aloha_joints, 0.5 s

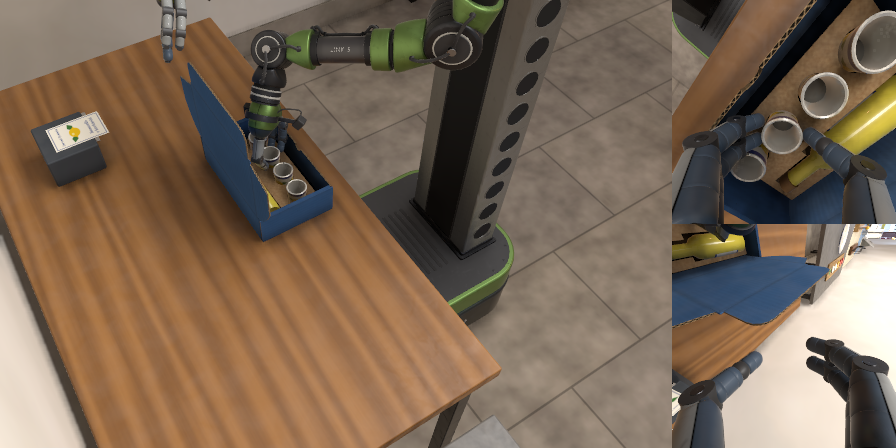R joints 4 8 111 13 -97 -74, 587 -126 322, 43 75 -51, -6 58 81, 47, tips 0 -32 145, 12 32 146, -12 32 146. L joints -42 10 71 -40 -78 -93, 455 -30 52, -2 0 -100, 79 61 -2, 41, tips 0 29 145, 12 -29 146, -12 -30 146. Torso joints 787. Base. Camera 857 865 1099, -32 -51 -80, -85 53 1
[-0.738, 0.177, 1.242, -0.690, -1.354, -1.617, 0.33, 0.000, 0.029, 0.145, 0.012, -0.029, 0.146, -0.012, -0.030, 0.146, 0.075, 0.131, 1.942, 0.230, -1.697, -1.283, 0.38, 0.000, -0.032, 0.145, 0.012, 0.032, 0.146, -0.012, 0.032, 0.146, 0.787, 0.000, 0.000, 0.000]

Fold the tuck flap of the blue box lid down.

[-0.736, 0.156, 1.404, -0.674, -1.474, -1.708, 0.36, 0.000, 0.032, 0.145, 0.012, -0.030, 0.146, -0.012, -0.030, 0.146, 0.132, 0.127, 1.899, 0.380, -1.794, -1.057, 0.38, 0.000, -0.032, 0.145, 0.012, 0.032, 0.146, -0.012, 0.032, 0.146, 0.787, 0.000, 0.000, 0.000]
